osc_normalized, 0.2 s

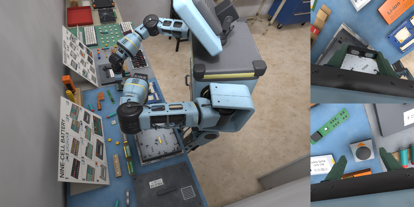R 530 -187 51, 1 -1 -100, 24 -97 1, 80. L 350 15 110, 0 1 -100, -64 -76 0, 69. Base. Camera 253 646 988, 1 -59 -81, -100 -8 5

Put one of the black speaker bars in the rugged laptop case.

[0.000, -0.002, 0.003, -0.001, 0.001, 0.028, -0.45, 0.000, 0.000, 0.000, 0.000, 0.000, 0.000, -0.05, 0.000, 0.000, 0.000]
